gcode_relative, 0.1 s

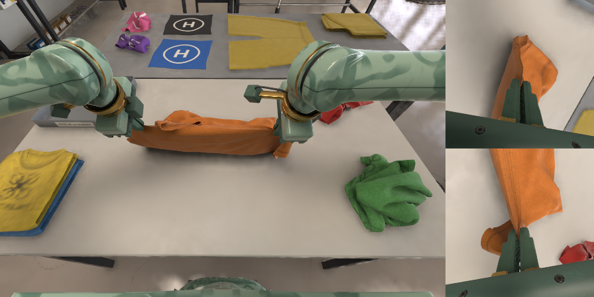R 465 -135 170, 37 1 -93, 93 0 37, 4. L 486 209 165, 38 0 -93, 93 1 38, 3. Base. Head 0 54. Camera 158 0 516, 59 0 -81, 0 -100 0

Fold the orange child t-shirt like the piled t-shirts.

T1 G91 G1 X-7.3 Y0.2 Z-8.0 A0.0 B0.6 C0.0 S1.2
T2 G91 G1 X-6.7 Y0.0 Z-7.2 A0.0 B0.6 C0.0 S0.5
